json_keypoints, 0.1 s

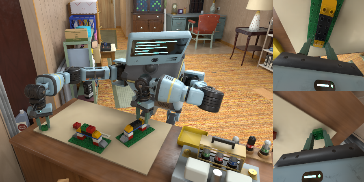R 680 -396 29, 0 1 -100, 70 -71 -1, 31. L 458 73 80, 2 -1 -100, -34 -94 0, 48. Base. Camera 1234 415 682, -80 -39 -46, -44 90 0
{"right": {"points": [680.8, -397.0, 149.0, 662.6, -378.2, 29.2, 698.3, -414.5, 28.9]}, "left": {"points": [455.8, 74.3, 199.5, 446.3, 41.1, 79.6, 469.5, 105.5, 79.5]}, "base": [0.0, 0.0, 0.000]}

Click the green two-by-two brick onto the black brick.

{"right": {"points": [680.2, -396.5, 150.0, 673.0, -388.7, 30.1, 687.1, -403.1, 30.0]}, "left": {"points": [455.8, 74.3, 200.6, 446.5, 41.0, 80.7, 469.6, 105.5, 80.6]}, "base": [0.0, -0.1, 0.000]}
